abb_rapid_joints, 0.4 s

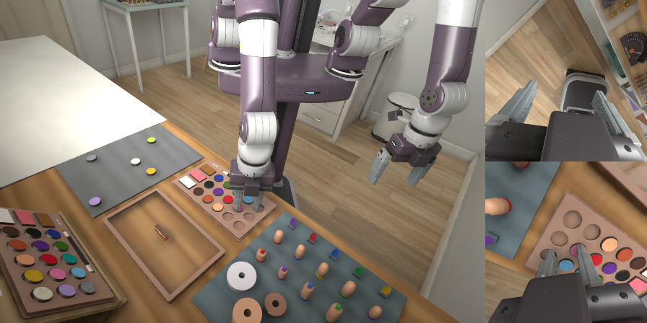R joints -8 39 29 83 -1 30 9, 478 -129 765, -1 -1 -100, -1 -100 1, 35. L joints 8 27 23 102 0 28 -8, 429 238 825, 0 0 -100, 0 -100 0, 94. Torso joints 632. Base. Camera 901 -189 1265, -76 7 -65, 2 100 8
T_ROB_R: MoveAbsJ [-8.2,38.6,28.9,82.8,-0.7,30.0,9.2], vmax, fine, tool0;
T_ROB_R: g_MoveTo 35.3;
T_ROB_L: MoveAbsJ [7.5,26.6,23.3,102.4,0.0,27.7,-7.5], vmax, fine, tool0;
T_ROB_L: g_MoveTo 94.0;
Set_torso [631.6];
Set_base [0.0,0.0,0.0];

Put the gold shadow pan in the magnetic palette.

T_ROB_R: MoveAbsJ [-5.2,32.6,29.1,87.4,-0.5,31.3,6.0], vmax, fine, tool0;
T_ROB_L: MoveAbsJ [7.5,26.5,23.3,102.5,0.0,27.7,-7.5], vmax, fine, tool0;
